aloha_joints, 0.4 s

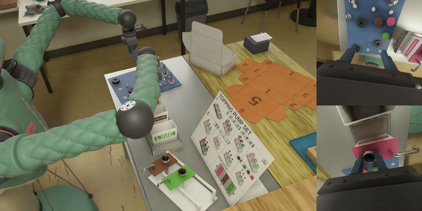R joints 110 11 -104 99 -73 77 -16, 683 175 135, 0 1 -100, -99 -17 0, 33. L joints 130 72 -118 119 105 -92 55, 624 423 203, 0 0 -100, 17 -98 0, 72. Torso joints 520. Camera 597 -959 1082, 8 73 -68, 99 -16 -6
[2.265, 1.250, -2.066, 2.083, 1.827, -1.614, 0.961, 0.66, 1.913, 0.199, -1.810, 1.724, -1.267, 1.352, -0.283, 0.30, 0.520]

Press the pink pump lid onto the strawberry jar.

[2.263, 1.248, -2.067, 2.079, 1.828, -1.613, 0.958, 0.66, 1.887, 0.194, -1.826, 1.723, -1.293, 1.332, -0.280, 0.25, 0.520]
